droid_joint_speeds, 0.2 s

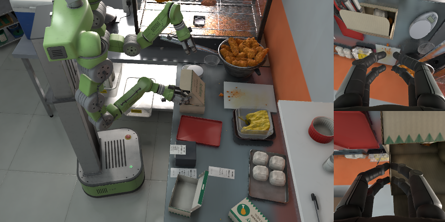R joints -36 -23 19 103 100 70 138, 524 -105 121, 91 -26 -33, 29 96 2, 0, tips 18 -5 146, 18 8 146, -18 10 145, -18 -4 144. L joints -8 1 65 74 126 153 32, 572 86 302, 41 -22 -89, 17 97 -16, 14, tips 18 15 146, 18 -15 146, -18 -15 147, -18 15 147. Torso joints 669. Base. Camera 225 -1218 1391, 10 63 -77, 99 -16 -1

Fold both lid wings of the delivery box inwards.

[0.00, 0.01, -0.03, 0.09, 0.02, 0.05, -0.09, 1.00, 0.000, 0.000, 0.000, 0.000, 0.000, 0.000, 0.000, 0.000, 0.000, 0.000, 0.000, 0.000, -0.08, 1.00, -0.59, -0.89, 0.60, -0.34, 0.47, 0.89, 0.000, 0.000, 0.000, 0.000, 0.000, 0.000, 0.000, 0.000, 0.000, 0.000, 0.000, 0.000, -0.023, 0.000, 0.000, 0.00]
